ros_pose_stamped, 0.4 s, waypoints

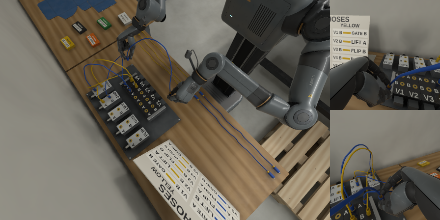R 589 -268 171, 40 41 -82, 70 -71 -1, 0, tips 16 36 123, 25 59 124, 6 45 64, -14 43 57. L 546 13 142, 27 -50 -82, -85 -52 3, 0, tips 16 -37 123, 25 -58 124, 6 -45 64, -14 -43 57. Base. Camera 729 240 754, -18 -29 -94, -78 62 -5
right_pose: {position: {x: 0.5887, y: -0.2682, z: 0.1710}, orientation: {x: -0.883, y: -0.359, z: -0.278, w: 0.121}}
right_gripper: {position: 0.0000}
right_thumb: {thumb_x: 0.0163, thumb_y: 0.0358, thumb_z: 0.1233}
right_index: {index_x: 0.0246, index_y: 0.0588, index_z: 0.1244}
right_middle: {middle_x: 0.0056, middle_y: 0.0447, middle_z: 0.0635}
right_ring: {ring_x: -0.0136, ring_y: 0.0430, ring_z: 0.0565}
left_pose: {position: {x: 0.5464, y: 0.0132, z: 0.1421}, orientation: {x: 0.834, y: -0.464, z: 0.253, w: 0.160}}
left_gripper: {position: 0.0000}
left_thumb: {thumb_x: 0.0162, thumb_y: -0.0369, thumb_z: 0.1228}
left_index: {index_x: 0.0245, index_y: -0.0584, index_z: 0.1239}
left_middle: {middle_x: 0.0056, middle_y: -0.0448, middle_z: 0.0637}
left_ring: {ring_x: -0.0136, ring_y: -0.0432, ring_z: 0.0566}
base: {forward: 0.0000, left: 0.0000, turn_left: 0.000}

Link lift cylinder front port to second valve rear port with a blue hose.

right_pose: {position: {x: 0.5876, y: -0.2277, z: 0.1708}, orientation: {x: -0.888, y: -0.295, z: -0.303, w: 0.181}}
right_thumb: {thumb_x: 0.0193, thumb_y: 0.0448, thumb_z: 0.1203}
right_index: {index_x: 0.0236, index_y: 0.0498, index_z: 0.1214}
right_middle: {middle_x: 0.0056, middle_y: 0.0448, middle_z: 0.0636}
right_ring: {ring_x: -0.0134, ring_y: 0.0425, ring_z: 0.0560}
left_pose: {position: {x: 0.5464, y: 0.0197, z: 0.1501}, orientation: {x: 0.841, y: -0.408, z: 0.275, w: 0.225}}
left_thumb: {thumb_x: 0.0220, thumb_y: -0.0552, thumb_z: 0.1156}
left_index: {index_x: 0.0236, index_y: -0.0407, index_z: 0.1159}
left_middle: {middle_x: 0.0056, middle_y: -0.0449, middle_z: 0.0636}
left_ring: {ring_x: -0.0135, ring_y: -0.0433, ring_z: 0.0567}
base: {forward: 0.0000, left: -0.0001, turn_left: 0.000}
